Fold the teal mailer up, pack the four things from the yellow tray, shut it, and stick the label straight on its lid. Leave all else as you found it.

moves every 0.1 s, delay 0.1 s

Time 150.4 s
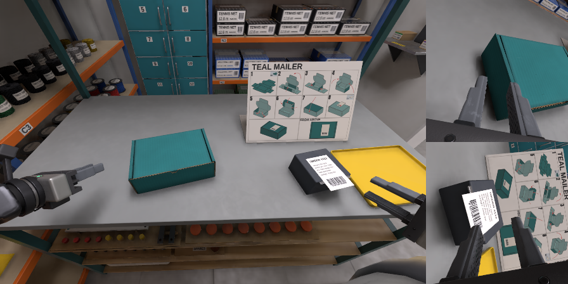C545 R594588303459531586493405530035e623503235 L424588318529550581594471485025e373542213 E485545

Re500496523
Re499496523
Re499498522
R499500500e498498522
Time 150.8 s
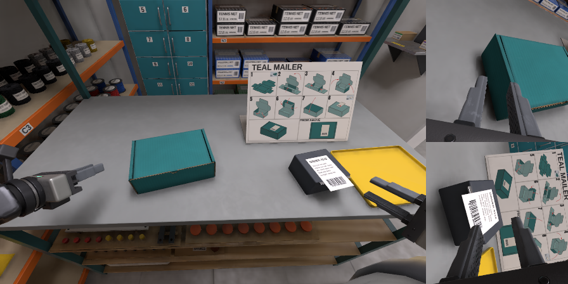C545 R594588303459531586493405530035e623500245 L424588318529550581594471485025e373542213 E485545

Re498499521
Re497500522
R500510501503500501500
R500526502507500502500
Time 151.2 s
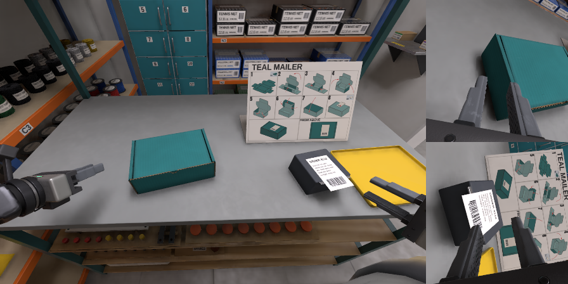C545 R594588303459531586493405530035e622499255 L424588318529550581594471485025e373542213 E485545

R500532504510500503500
R498529507509500502500
R495519511506500501500
R492510515503500501500
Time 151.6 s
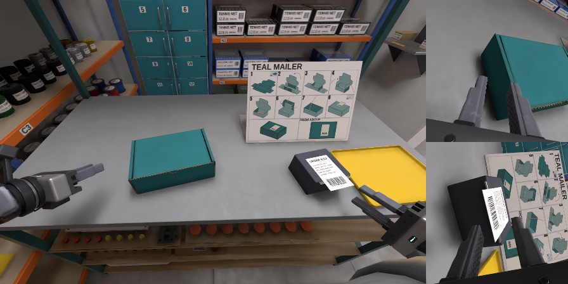C545 R594600305458518589496402518035e626518260 L424588318529551581594471485025e373542213 E485545

R491504518502500501500
R491502519502500500500
R493501515
hold
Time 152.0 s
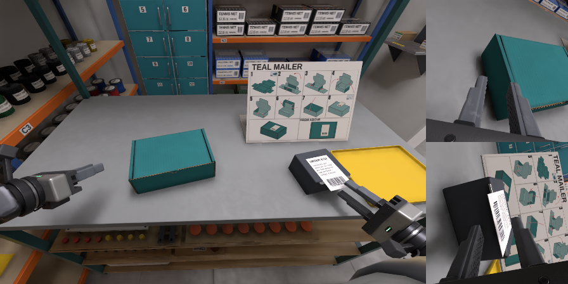C545 R590603312457514589497401514035e626524262 L424588318529550581594471485025e373542213 E485545

hold
hold
R500500500500500500465 L500499501498500499515
R500500500 L503493507490496496500
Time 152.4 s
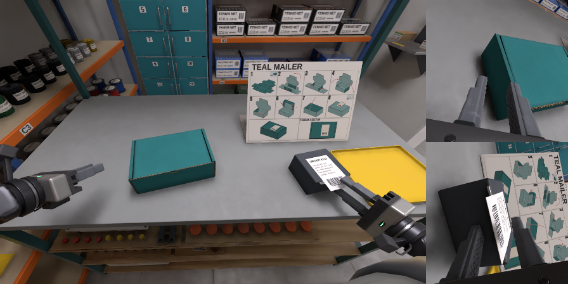C545 R589603314457514589496401514035e626524262 L424588318529550581594471485025e373542213 E485545

L507487512480492494500
R500502500 L511485514475491493500
R500492500499500500500 L517486517472490494500
R500478500 L522486520471490495500
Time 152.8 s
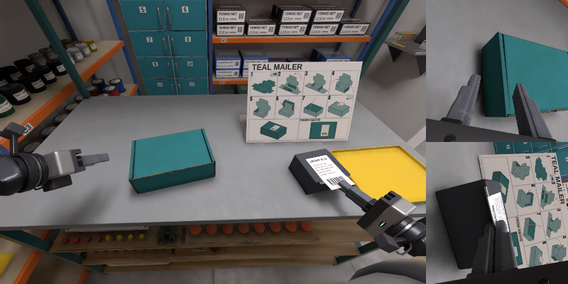C545 R589602314457513590497401513000e626524262 L426584323526567569592462502040e373543224 E485545

R500470501 L528490523474494500500
R499470503 L532497524478498505500
R492477517 L536502526482500508500e538492567
R484486535 L537504528485502510500
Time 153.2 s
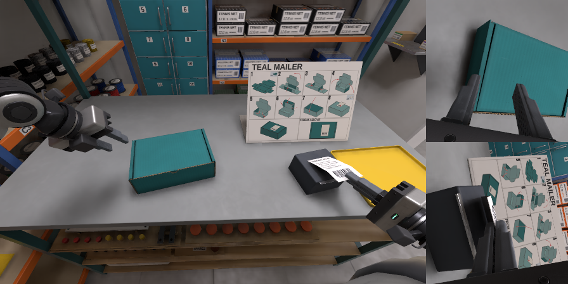C545 R589591315458514590497401514000e626513258 L438580332521589541591467525040e383545254 E485545

R476493545 L537505528486503511500
R470497547 L537505528486503510500
R465499541 L534503526487502509500
R462500532 L531503524488502509500
